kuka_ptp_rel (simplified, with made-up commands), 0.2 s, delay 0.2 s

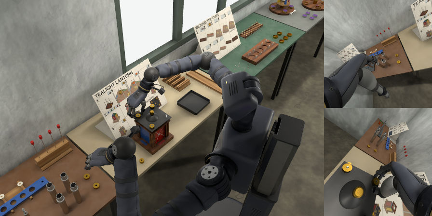R joints 95 39 -90 94 102 -56 -13, 560 -76 189, 0 -1 -100, 41 91 -1, 27, tips 15 25 124, 25 67 126, 7 67 125, -10 43 56, -22 42 51. L joints 67 63 -18 119 76 -113 38, 443 343 347, 0 0 -100, -100 0 0, 96, tips 15 12 123, 21 -106 124, 4 -106 125, -13 -107 122, -28 -104 102. Torso joints 607. Base. Camera -26 826 1287, 32 -64 -70, -90 -45 0

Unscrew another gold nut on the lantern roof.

R: PTP_REL {A1 3.61, A2 -1.84, A3 -3.85, A4 4.51, A5 -12.65, A6 -4.66, A7 27.81}
R: GRIP(27.4)
R: SET_index({index_x -1.0, index_y -0.3, index_z -1.1})
R: SET_ring({ring_x 0.0, ring_y 0.0, ring_z 3.0})
R: SET_little({little_x -0.1, little_y -1.2, little_z 3.2})
L: PTP_REL {A1 0.00, A2 0.03, A3 0.05, A4 0.05, A5 0.06, A6 -0.02, A7 0.03}
